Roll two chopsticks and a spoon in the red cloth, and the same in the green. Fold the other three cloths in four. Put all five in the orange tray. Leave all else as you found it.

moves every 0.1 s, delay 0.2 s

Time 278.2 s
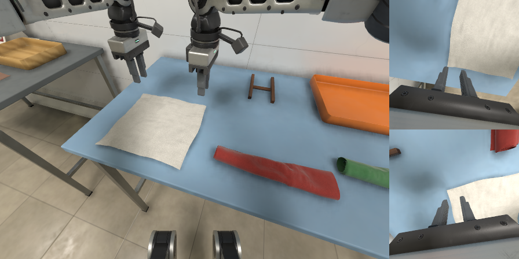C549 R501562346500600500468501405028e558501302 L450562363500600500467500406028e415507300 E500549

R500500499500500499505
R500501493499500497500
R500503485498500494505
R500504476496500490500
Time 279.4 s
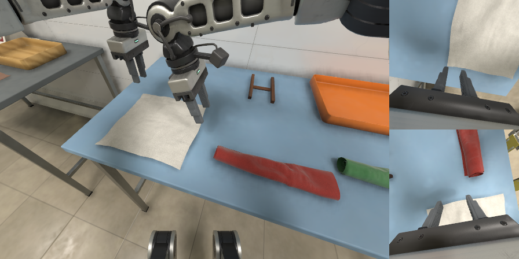C549 R501567323535593489468500405056e546498301 L450562363500600500467500406028e415507300 E500549

R500506468495500486506e476502497
R500506469495500486500
R500505470495500486500
R500504476496500489500
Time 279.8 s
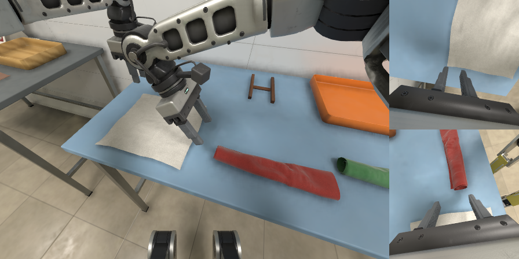C549 R501569309553583482468500405068e537499300 L450562363500600500467500406028e415507300 E500549

R500503483497500493500
R500501491499500496500
R500500497499500499503
R500500500500500500500
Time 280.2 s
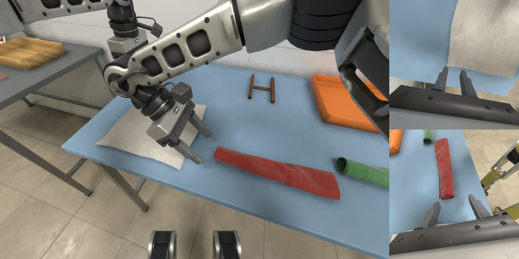C549 R501571299566572478468500405068e530502299 L450562363500600500467500406028e415507300 E500549

hold
hold
hold
R510498500
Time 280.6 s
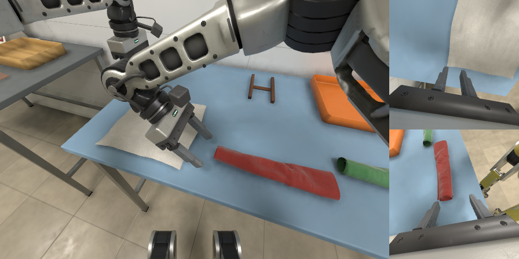C549 R501571298567571478469500405071e529502299 L450562363500600500467500406028e415507300 E500549

R522495499
R533493499
R540492499
R544492499
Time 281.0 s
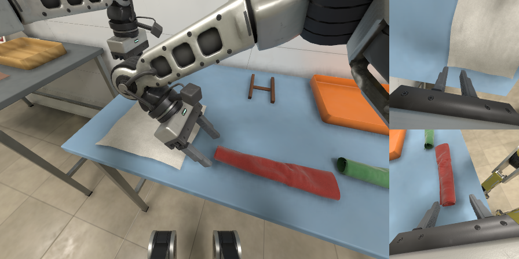C549 R510569297567571478469500405071e537499300 L450562363500600500467500406028e415507300 E500549

R545493498e540486496
R545495498e539487494
R544497497
R544499497
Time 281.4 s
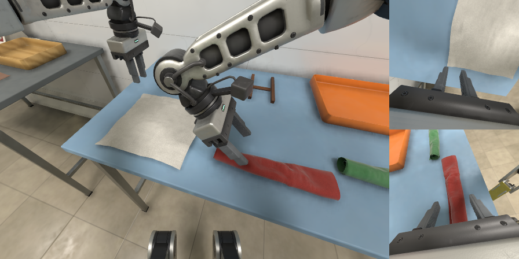C549 R526567297567571478469500405071e550494299 L450562363500600500467500406028e415507300 E500549

R544500497
R544501496
R544502495
R544503494e537498482
